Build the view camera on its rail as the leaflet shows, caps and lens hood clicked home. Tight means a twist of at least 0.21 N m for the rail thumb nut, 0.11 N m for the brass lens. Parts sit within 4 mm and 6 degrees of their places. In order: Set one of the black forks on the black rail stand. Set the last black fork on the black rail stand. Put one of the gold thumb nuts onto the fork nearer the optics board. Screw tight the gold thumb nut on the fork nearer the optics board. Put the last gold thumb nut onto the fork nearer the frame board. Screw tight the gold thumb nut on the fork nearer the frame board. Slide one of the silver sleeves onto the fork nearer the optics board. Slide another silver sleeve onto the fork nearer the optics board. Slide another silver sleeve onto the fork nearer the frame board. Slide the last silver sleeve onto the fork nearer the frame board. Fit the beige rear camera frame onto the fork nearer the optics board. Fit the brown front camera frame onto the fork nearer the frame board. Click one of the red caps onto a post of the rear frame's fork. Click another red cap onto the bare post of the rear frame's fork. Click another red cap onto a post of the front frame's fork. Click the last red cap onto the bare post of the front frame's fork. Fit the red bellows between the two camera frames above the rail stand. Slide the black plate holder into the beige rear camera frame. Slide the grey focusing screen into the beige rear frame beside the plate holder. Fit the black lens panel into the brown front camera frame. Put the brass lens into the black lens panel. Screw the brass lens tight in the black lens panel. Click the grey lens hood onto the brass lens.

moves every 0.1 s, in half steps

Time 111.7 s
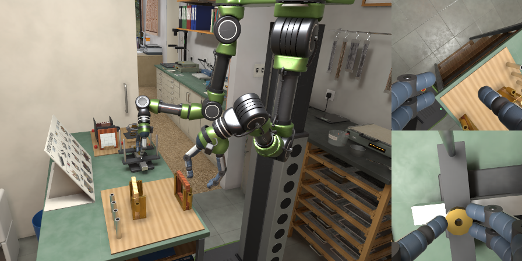C522 R437658565486599494463500593020t500482645i512518647m488519646e525604583 L507605422476597490407480531046t500532645i512469647m488469647e577605480

hold
R504506500
R506514500499500502500
R506520500
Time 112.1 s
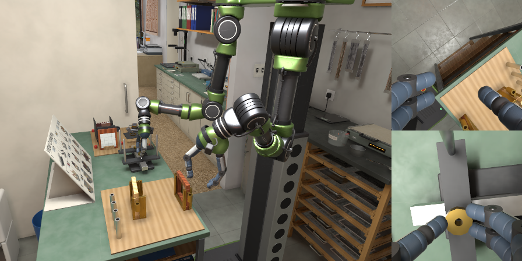C522 R438659565485599494463500593020t500482645i512518647m488519646e525604583 L507605422476597490407480531046t500532645i512469647m488469647e577605480

R504520502
R502520501
R502516501t500508498i500491497
R502510501
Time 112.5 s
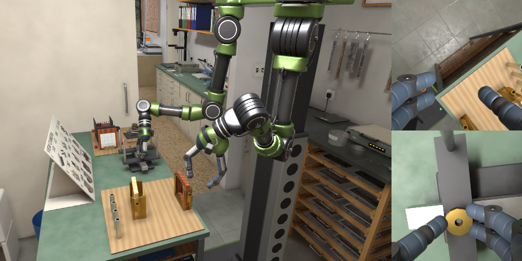C522 R438663565485599494463500593020t500482645i512518647m488519646e526604583 L507605422476597490407480531046t500532645i512469647m488469647e577605480

R502504501
hold
hold
R502500501502508501500t500512496i500490497m500490497
R500500500500518500500i500490496
